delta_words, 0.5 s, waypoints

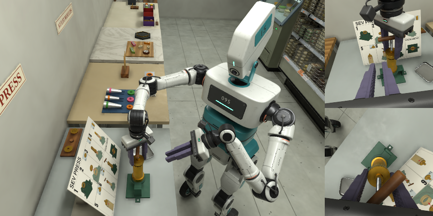R -65 887 701, 0 100 0, -82 0 -57, 54. L 70 792 646, -82 57 -1, -1 0 100, 17. Base. Camera 1103, 3 63 77, 100 -5 0

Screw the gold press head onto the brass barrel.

R left 1 down 14 ccw 1 close 10 L right 0 B500500500
